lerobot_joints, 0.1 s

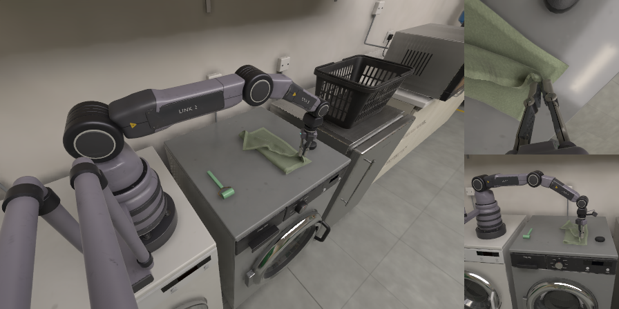R joints 8 81 40 0 59 -55, 608 -89 52, 0 0 -100, 73 -69 -1, 3. Camera 28 -431 575, 43 62 -66, 82 -57 0
{"j1.pos": 8.4, "j2.pos": 80.7, "j3.pos": 40.3, "j4.pos": 0.2, "j5.pos": 59.3, "j6.pos": -55.1, "grip.pos": 4}

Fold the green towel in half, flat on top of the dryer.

{"j1.pos": 8.7, "j2.pos": 84.9, "j3.pos": 33.7, "j4.pos": 0.3, "j5.pos": 60.8, "j6.pos": -53.9, "grip.pos": 0}
